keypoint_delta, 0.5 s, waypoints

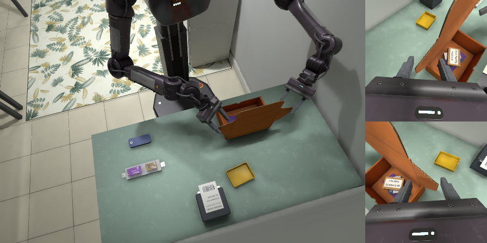R 120 890 408, 61 67 -41, -56 0 -83, 64. L 402 886 480, -47 67 -57, -78 -1 63, 54. Base. Camera 1070, -5 90 43, 100 6 0

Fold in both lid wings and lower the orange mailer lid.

R524517504492501470470502487 L472522495519502472534501494 B500500500
